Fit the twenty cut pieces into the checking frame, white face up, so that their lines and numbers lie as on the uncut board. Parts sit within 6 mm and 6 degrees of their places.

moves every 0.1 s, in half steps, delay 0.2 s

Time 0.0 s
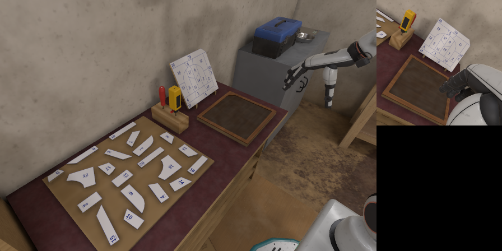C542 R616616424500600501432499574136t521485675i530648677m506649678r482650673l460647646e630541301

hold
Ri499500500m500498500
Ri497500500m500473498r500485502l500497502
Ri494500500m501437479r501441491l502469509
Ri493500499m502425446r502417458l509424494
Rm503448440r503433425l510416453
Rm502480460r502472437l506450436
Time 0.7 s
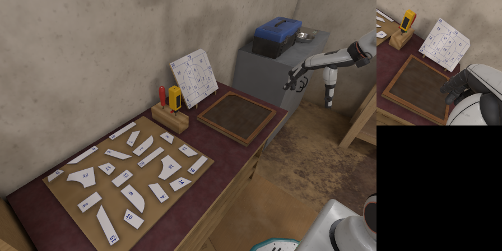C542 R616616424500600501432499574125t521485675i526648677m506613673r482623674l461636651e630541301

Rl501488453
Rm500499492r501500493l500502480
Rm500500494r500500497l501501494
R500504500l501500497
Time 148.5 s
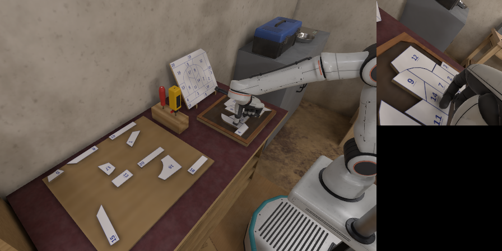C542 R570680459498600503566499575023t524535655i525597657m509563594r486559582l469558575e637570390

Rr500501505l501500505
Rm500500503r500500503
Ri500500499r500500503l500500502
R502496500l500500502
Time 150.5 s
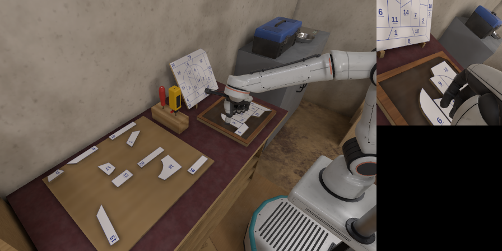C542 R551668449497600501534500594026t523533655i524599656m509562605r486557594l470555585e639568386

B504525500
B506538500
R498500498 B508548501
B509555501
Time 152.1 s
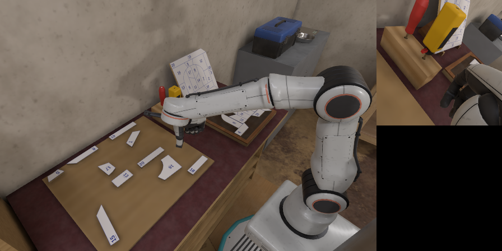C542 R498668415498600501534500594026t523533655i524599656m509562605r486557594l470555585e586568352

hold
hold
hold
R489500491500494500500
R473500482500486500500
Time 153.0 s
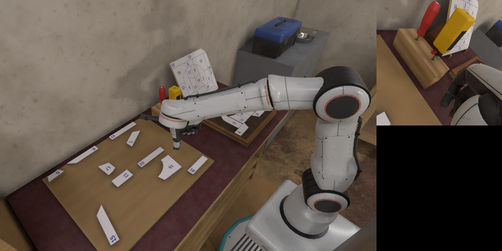C542 R492668411498600501524500597026t523533655i524599656m509562605r486557594l470555585e585569351

R433502457498462502500
R433502457500462502500
R431500457500462502500
R431500457498462502500
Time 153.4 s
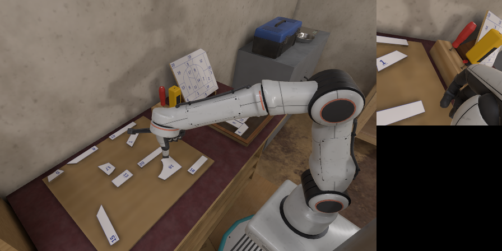C542 R478669401499600500496500600026t523533655i524599656m509562605r486557594l470555585e581570350

R431498459498462502500
R431498459498462504500
R433498455498462504500
R435500455500462502500
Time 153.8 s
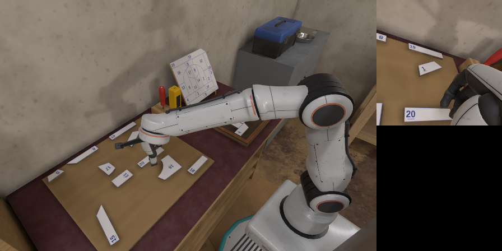C542 R462669392500600500468500595026t523533655i524599656m509562605r486557594l470555585e575572349

R435504453500462502500
R437512453498462502500
R449526460498466504500
R462538469498470504500
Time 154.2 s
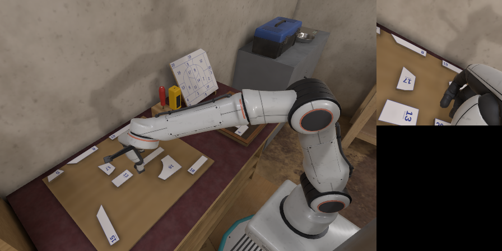C542 R447670381500600500443500582026t523533655i524599656m509562605r486557594l470555585e569575348

R479540482498478504500
R492536493500486504500
R500520500
R502506500498498502500
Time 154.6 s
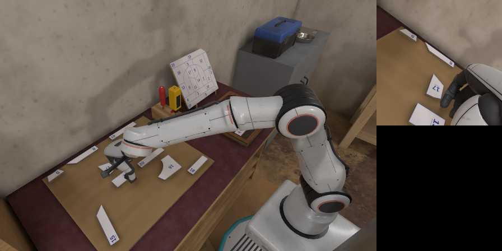C542 R439677374500600499426501567026t523533655i524599656m509562605r486557594l470555585e564578348

R502498500
hold
hold
hold
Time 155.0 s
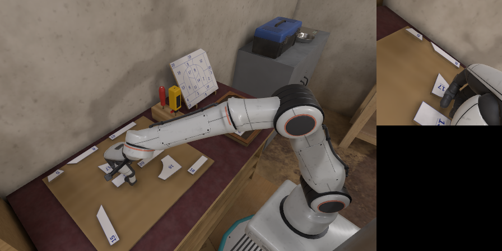C542 R438680374499600499424500565026t523533655i524599656m509562605r486557594l470555585e563578348

R502504502
R502508502
R502512500
R502510500
hold
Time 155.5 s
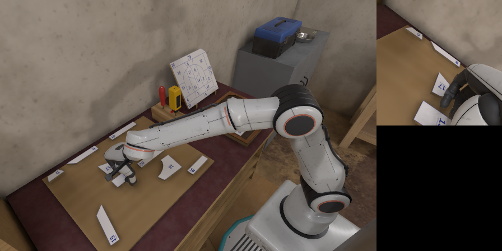C542 R438681374499600498424500565026t523533655i524599656m509562605r486557594l470555585e563579349

hold
hold
Rt501507500i500495500
R502500500i501489501
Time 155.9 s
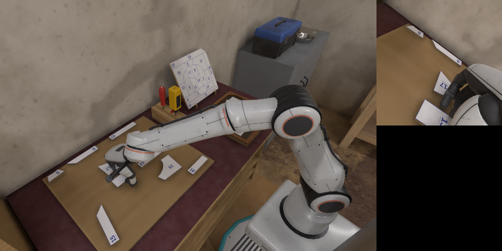C542 R438683374499600498424500565026t523533655i524599656m509562605r486557594l470555585e562579349

Ri501494500
Rt500498500i500499500
Rt500503498i501496498m500500498r500500498l501500499
Rt500508497i501492497m500499495r500500496l501501496
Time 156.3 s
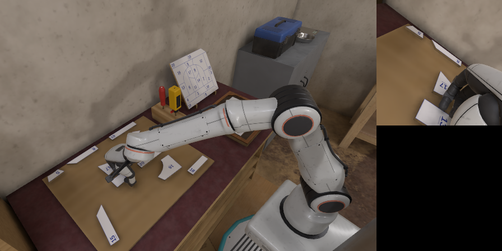C542 R438683374499600498424500565019t524538655i524594657m509562605r486557594l470555585e562579349

Ri501491496r500500496
Rt501511497i502489496m500500495r500500496l501501496
Rt501512496m500500495r500500496l501501497
Ri502488495m500500496r500500496l500501497
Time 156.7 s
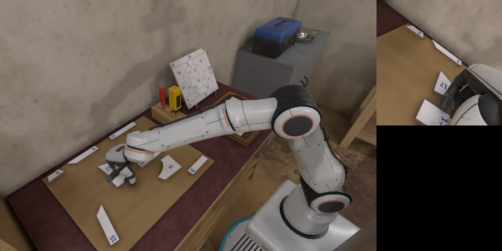C542 R438683374499600498424500565018t524537655i524593656m509561601r486557590l470556581e562579349

Rt501513496m500500496r500501496l500501497
Ri502487495m500500496r500501496l500501497
Rm500500496r499501496l500501497
R504488500m500501496r499501496l500501497
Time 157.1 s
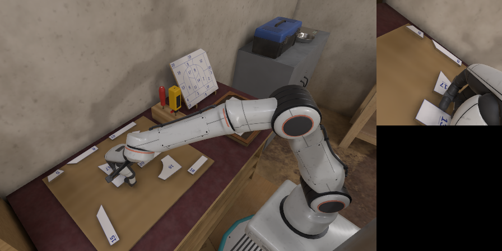C542 R438683374499600498424500565018t524537655i524593657m509561595r486558585l470558576e562579349

R508470503
R521448514502492500500t501513495m500502498r500502498l500501498
R542436529500478500500
R561444541498470500500
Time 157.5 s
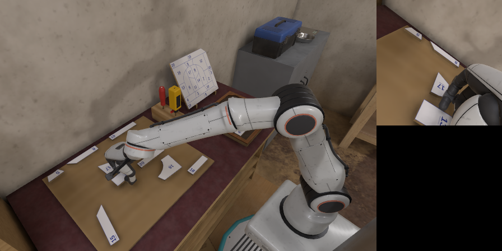C542 R439679375499600499423500564019t524537655i525593657m509562590r486559581l469559573e564578349

R573462549498468500500
R575480550498470500500
R569490547498472500500
R563496543498476500500
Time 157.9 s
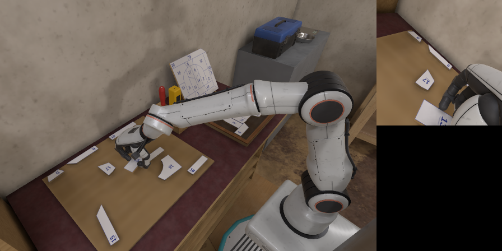C542 R452669384499600499411500546019t524537655i525593657m509564589r486560580l469560572e577571351

R559500538498478500500
R561500539498476498500
R559498538500476498500
R561498539500476500500
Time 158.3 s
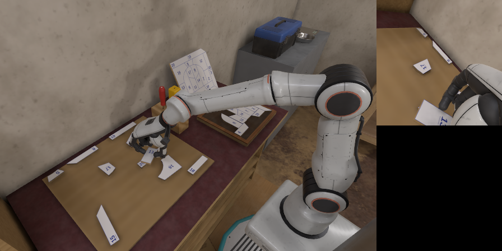C542 R465669393499600498404500529019t524537655i525593657m509564589r486560580l469560572e587568353

R565496541498476500500
R571492543498474498500
R577486544498470498500
R585482546498468498500
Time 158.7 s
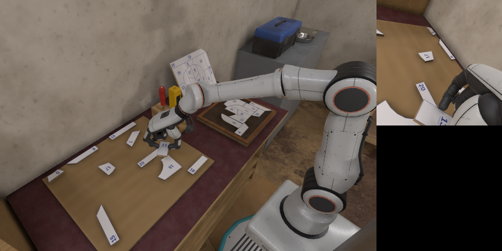C542 R478668402499600498401500512019t524537655i525593657m509564589r486560580l469560572e594567354

R591480551500466498500
R594484553500464498500
R596492555498464498500
R596500555498464496500
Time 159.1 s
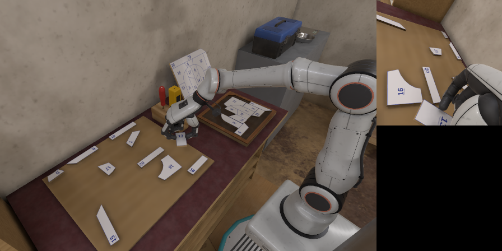C542 R497664413500600499401499487019t524537655i525593657m509564589r486560580l469560572e599566355

R596508555498462496500
R596514555498462496500
R598520557498464494500
R594522555498464494500
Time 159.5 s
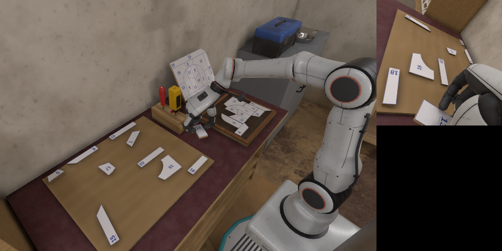C542 R517665425499600500408499461019t524537655i525593657m509564589r486560580l469560572e599567360

R594524555498464494500
R592528555498464494500
R590534555498464494500
R577536546500470494500
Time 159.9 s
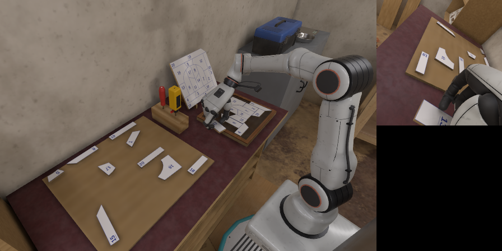C542 R537669437500600500422500438019t524537655i525593657m509564589r486560580l469560572e598570371

R556532530500480494500
R533524516500490494500
R514512507500496496500
hold
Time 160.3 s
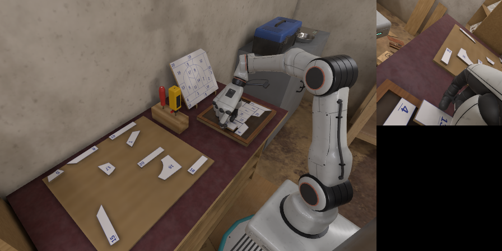C542 R551676446501600500435501424019t524537655i525593657m509564589r486560580l469560572e598574382

hold
R502500498500500498500
hold
hold
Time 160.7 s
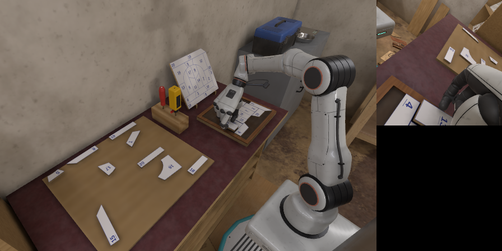C542 R552677447502600500435501424019t524537655i525593657m509564589r486560580l469560572e598575384

R502500498
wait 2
Rt502514495i502488495r499501499
hold
R500500498
R498502496500504498500
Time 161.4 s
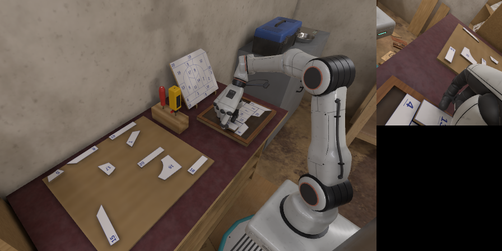C542 R552677446502600500435502424019t524537655i525593657m509564589r486561579l469560572e598575384

R496504496500506498500
R498504498502504498500
R500504498
R500504498
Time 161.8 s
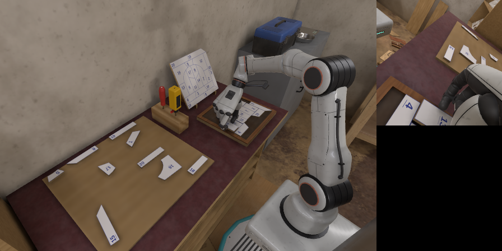C542 R551678446504600500433503426019t525537655i525593657m509564589r485561579l469560572e598575384

R500504500
R504502500
R508500501
R506500500
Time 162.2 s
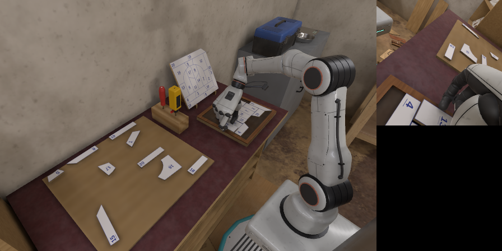C542 R551679446504600501433503426019t525537655i525593657m509564589r485561579l469560572e598575384

R502502500
R500504500
R502504498
R500502498
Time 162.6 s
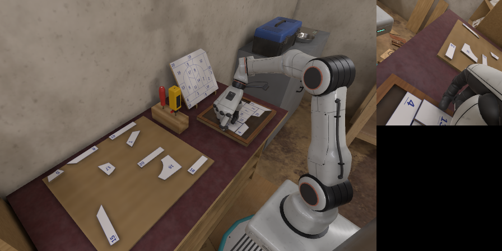C542 R552680447504600501433503426019t525537655i525593657m509564589r485561579l469560572e598575384

R500500496t501510496i501491496
Rt500504499i500497499
R500500498t500499500i500501500
Ri500502500
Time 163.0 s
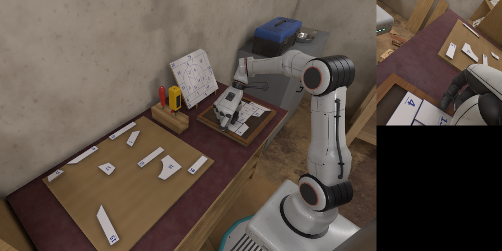C542 R552680447504600501433503426020t524537655i525593657m509564589r485561579l469560572e598575384

Rt500498500i500503500
Rt500497500i500503500
Rt500496500
hold
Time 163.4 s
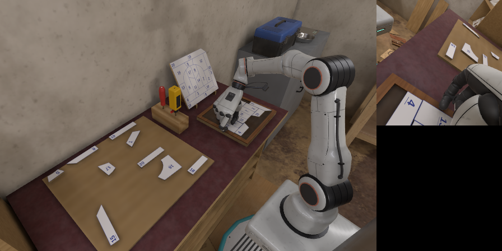C542 R552681446504600501433503426022t524536655i524595657m509564589r485561579l469560572e598575384

Rt500497500
Rr501500500l499500500
hold
Rt500500501
hold
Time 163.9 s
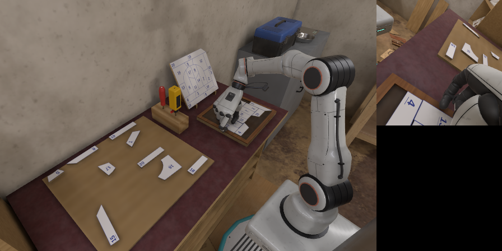C542 R552681446504600501433503426027t524532655i525596657m509564589r486561579l468560572e598575384

R500496498t500501501r499500500l501500500
R492482493
R481468489t500501500i500501500m500500502r499499501l501499501
R452462476t500502499m500499508r500500505l502496504
R424468464500498502500t499500499i499503500m500497510r500498505l501498504
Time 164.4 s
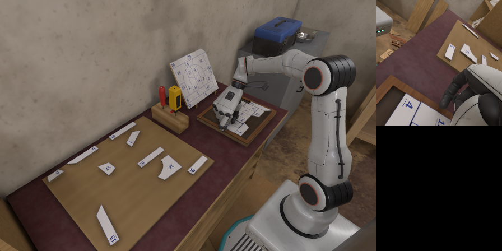C542 R551678446504600501433503426026t524533656i525596657m509564589r486561579l468560572e598575383

R409478455502498502500t499500499m500499510r500498509l501498508
R403486453502498504500m500500507r500498507l501499506
R403490453502498504500m500501505r500501505l501500503
R403492453502498504500r500500503l501500502
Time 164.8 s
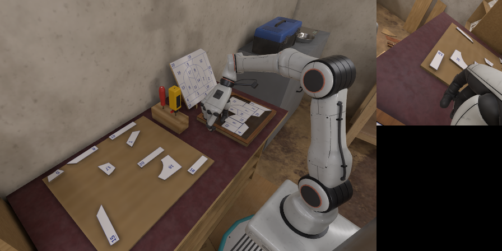C542 R534672438503600502434504425026t523533655i524599657m509561601r486558588l469556579e594573379

R403492453502498506500r500500503l501500503
R403492455504498506500r500499502
R403492455504498506500r500499501l500500502
R401492453501498508500m500500501r500499501
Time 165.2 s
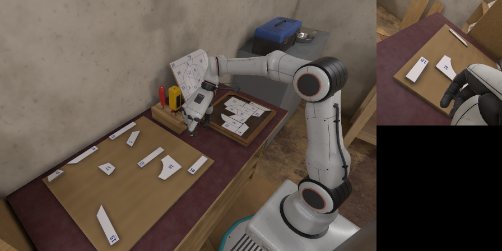C542 R513671428502600503435503424026t523533655i524600657m509562605r486558593l470556583e588574376

R403492455
R403494455502500506500
R403496455504498506500
R401496455503498508500
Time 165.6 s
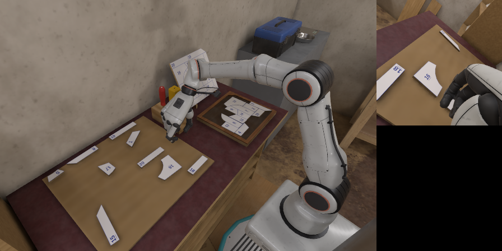C542 R491669418499600504436503423026t523533655i524600657m509562606r486557594l469556585e581576375

R403498457
R405502457502498506500
R403506457503498508500
R403508455503498508500
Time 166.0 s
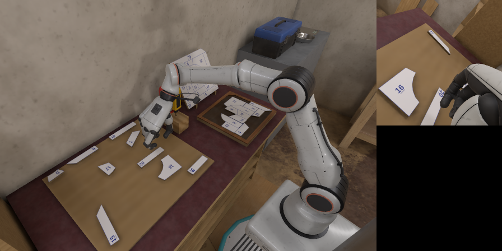C542 R469669408497600506437502422026t523533655i524600657m509562606r486557594l469556585e571580374

R403508457
R403512457502498506500
R405518459503498508500
R405522459
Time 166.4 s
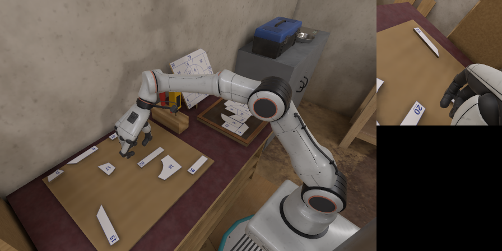C542 R448670398495600507438502421026t523533655i524600657m509562606r486557594l469556585e559588374

R407526461502498506500
R412530464501498508500
R434530471
R459526483502500506500
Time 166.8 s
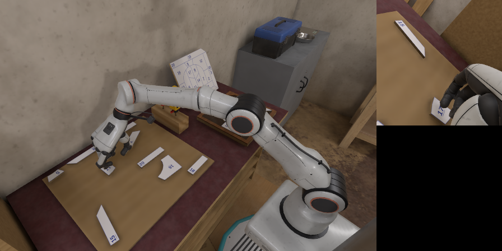C542 R427675389492599508440502420026t523533655i524600657m509562606r486557594l469556585e545601373

R480514495
hold
hold
hold
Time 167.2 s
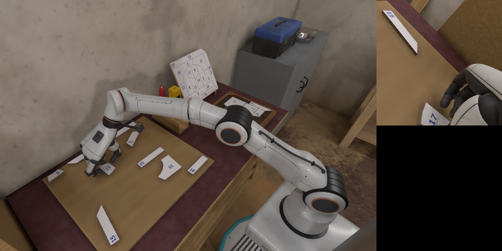C542 R419680385490599509440501420026t523533655i524600657m509562606r486557594l469556585e538611372

R502500500
hold
hold
hold
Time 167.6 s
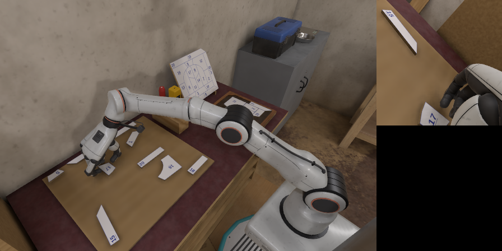C542 R419680386489599509440501420026t523533655i524600657m509562606r486557594l469556585e538611372

R504498502
hold
hold
hold
R502502498
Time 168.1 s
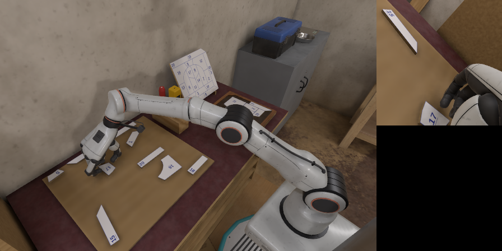C542 R419680386489599509440501420026t523533655i524600657m509562606r486557594l469556585e538611372

R500508498
R500510498
R502508500
R504504500
hold
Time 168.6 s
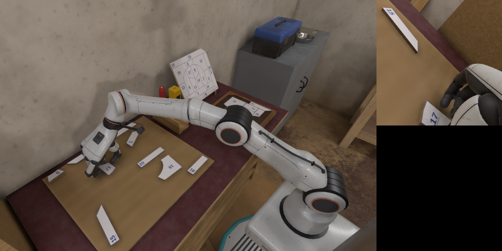C542 R418682386489599509440501420026t523533655i524600657m509562606r486557594l469556585e538612372

hold
Rt500504500i500497499
Rt501507500i501491500
Ri501490500
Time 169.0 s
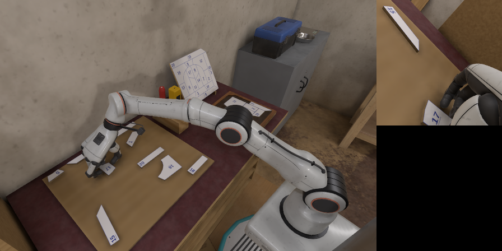C542 R419683386489599509440501420026t523533655i524599657m509562606r486557594l469556585e538611372

Ri501495500
Rt500500499i500498498m500500499
Rt500506497i501493496m500500496r500501496l501500497
Rt501511496i502489495m500499495r500500496l501501496
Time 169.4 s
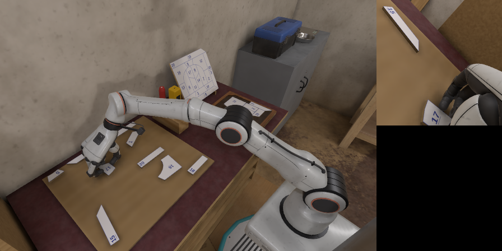C542 R418683386489599509440501420018t524538655i524593657m509562606r486557594l469556585e538611372

Rt501513495i502488495m500500495r500500496
Rt501514495i502487495m500500495r500500496l501501496
Rm500500496r500500496
Rm500500496r500501496l501501497
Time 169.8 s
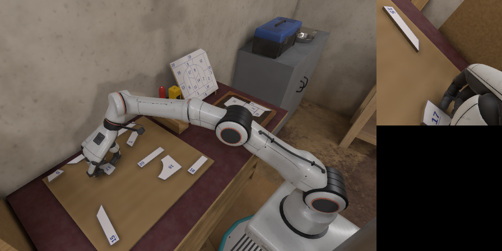C542 R419683386489599509440501420019t524537655i524593656m509562600r486557589l470557581e538611372

Rm500500496r500501496l500501497
Rm500500496r500501496l500501497
Rm500500496r500501496l500501497
hold
